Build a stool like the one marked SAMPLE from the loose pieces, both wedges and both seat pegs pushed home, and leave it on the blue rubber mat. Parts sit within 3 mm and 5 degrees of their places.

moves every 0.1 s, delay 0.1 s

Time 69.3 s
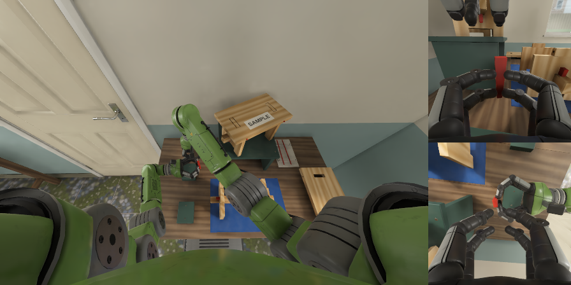C556 R481650337500600500401500485019t519483647i518518647m482517646r482483646e528609280 L485675332599500516516500401010t518514630i518487630m482489630r482512631e450638260

hold
hold
L501499498
R502506499500497500500
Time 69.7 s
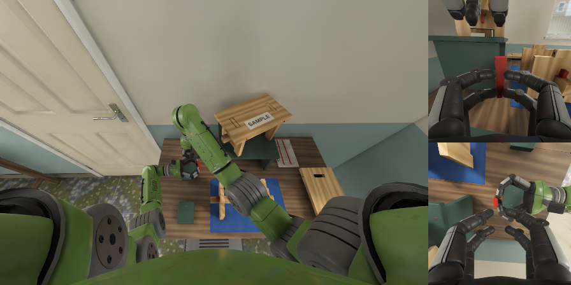C556 R481650337500600500401500485019t519483647i518518647m482517646r482483646e528609279 L485675332599500516516500401010t518514630i518487630m482489630r482512631e450638259

R504517499501490499500 L501499499500500500500
R505525500501487499500
R504527500501489499500
R502524500501493499500
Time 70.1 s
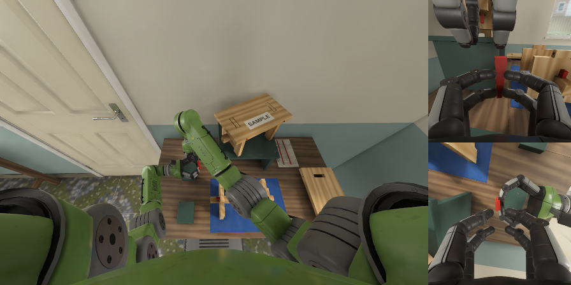C556 R482659337502600501404502471019t519483647i518518647m482517646r482483646e529613279 L485675332599500516516500401010t518514630i518487630m482489630r482512631e450638260

R501517499
R501508499
hold
R501501498
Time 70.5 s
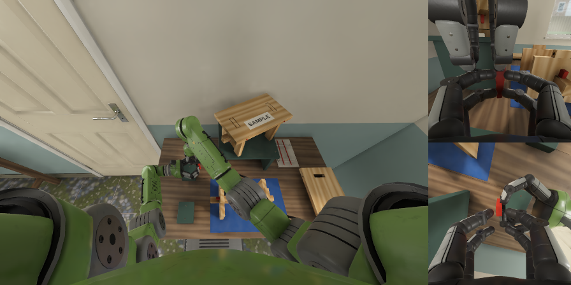C556 R483664337503600501405503468019t519483647i518518647m482517646r482483646e529615278 L485675332599500516516500401010t518514630i518487630m482489630r482512631e450638259

hold
hold
R501499499t500505500i500494500m500496500r500504500 Lt500494497m500507497
hold
Rt500505500i500494500m500496500r500504500
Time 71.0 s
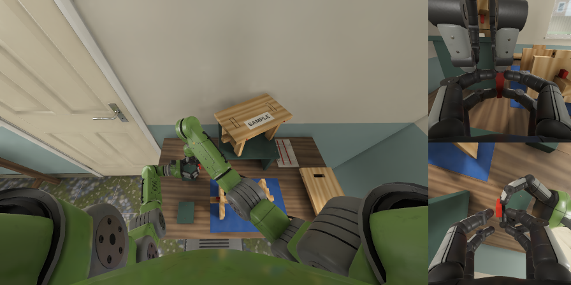C556 R483664337502600501405503468014t519485647i518516647m482516646r482484646e529616278 L485675332599500516516500401010t518513630i518487630m482489630r482512631e450638259

Rt500505500i500494500m500496500r500505500
Rt500501499i500494499m500496500
Rt500500499i500499499m500496500r500505500
Rm500495500r500505500
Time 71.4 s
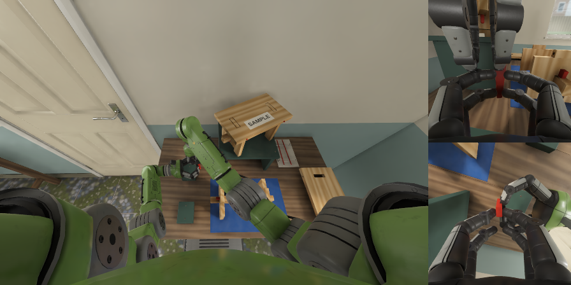C556 R483664337502600501405503468007t519488647i518511647m482511646r482489646e529616278 L485675332599500516516500401010t518513630i518487630m482489630r482512631e450638260

Rr500505500
Rm500495500r500505500
Rt500506498i500491497m500492497r500508497
Rt500519491i500473485m500475485r500525484
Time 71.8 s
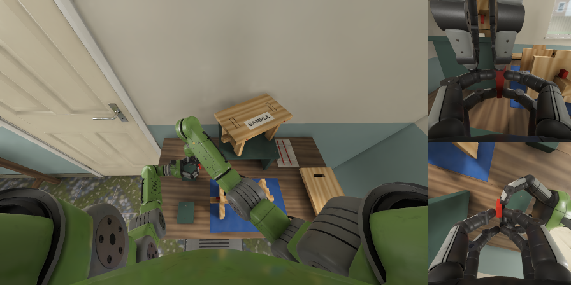C556 R483664337502600501405503468006t519488646i518510646m482506646r482494647e529616278 L485675332599500516516500401010t518513630i518487630m482489630r482512631e450638259

Rt500529482i500459471m500461470r500539469
Rt500532479i500456466m500458465r500541465
Lt501494496i500508496r500491494
Rr500541466
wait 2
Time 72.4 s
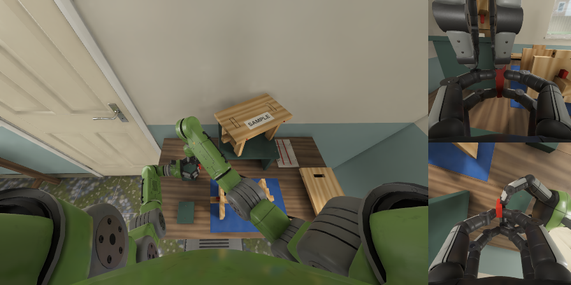C556 R483664337502600501405503468003t519490645i518509646m482505645r482496645e529616278 L485675332599500516516500401011t519513630i518487630m482489630r482512630e450638259

Lt500495497i500506497m500505497r500493495
Lt500498499i500503499m500502499r500497499
Lt500501500i500499500m500499500r500501500
hold
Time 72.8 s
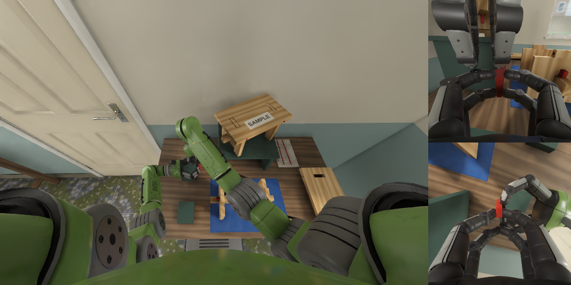C556 R483664337502600501405503468003t519490645i518509646m482505645r482496645e529616278 L485675332599500516516500401011t519514630i518487630m482489630r482512630e450638259

Lt500502500i500498500m500498500r500503500
R502499499 Lt500503500i500497500m500497500r500503500
R506499500 Lt500506500i500494500m500493500r500507500
R511497500 Lt500510500i500489500m500488500r500511500
R518492495499503502500 L500499499t500514502i500485501m500484501r500516501
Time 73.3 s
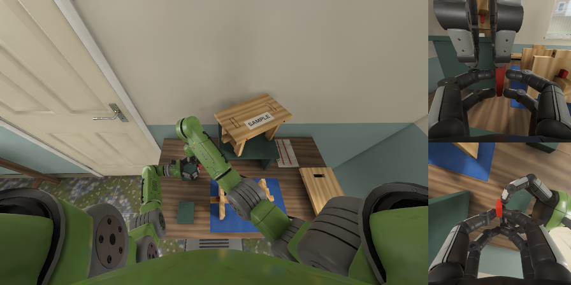C556 R484664337502600501405503468003t519490645i518509646m482505645r482496645e531616277 L485675332599500516516500401020t519519630i518482630m482484630r482517630e450638259

R523485487499508505500 L497498500t500515506i500483507m500482506r500517506
R524478473497514508500 L486496503500498500500t499510505i500488506
R523471460496519511500 L474493508500496500500
R521467453494523513500 L459491513500494500500
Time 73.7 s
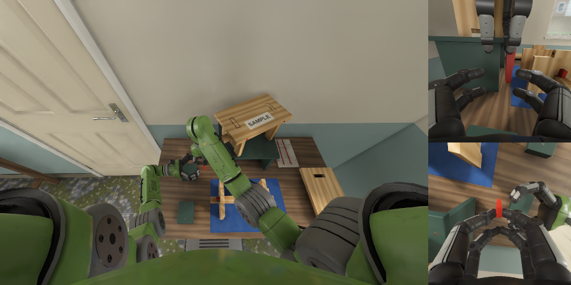C556 R491659332496600500403496478003t519490645i518509646m482505645r482496645e537617271 L483674333599500517517500401052t519534635i518466635m482466635r482533635e449638260

R519466451494524514500 L449489517500492500500r500501500
R518467451494524514500 L444488519500491500500
R517468452493523514500 L443487519500491500500t500501500
R515474460494519511500 L443487519500492501500
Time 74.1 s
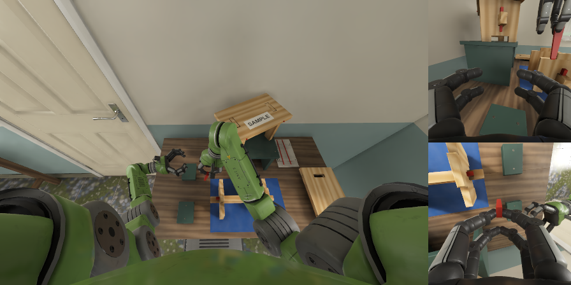C556 R499643311473596499405473515003t519490645i518509646m482505645r482496645e552619251 L460670341596499528528500404055t518535636i518464636m482464636r482536636e439635268

R511481470495514508500 L443487519500492501500
R506490484497507504500 L445488519500492501500
R502496493 L448489517500492500500
L461491513499493500500
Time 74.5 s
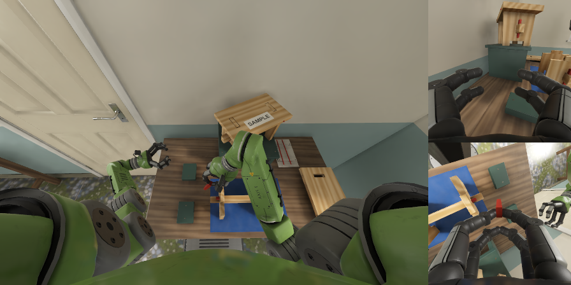C556 R503636301463593500412465532003t519490645i518509646m482505645r482496645e556620244 L439665348593499537537500407056t518536636i518464636m482464636r482536636e428631275

L475494509
R501500499499500500500 L489497503500498501500
R502500498 L497497500
hold
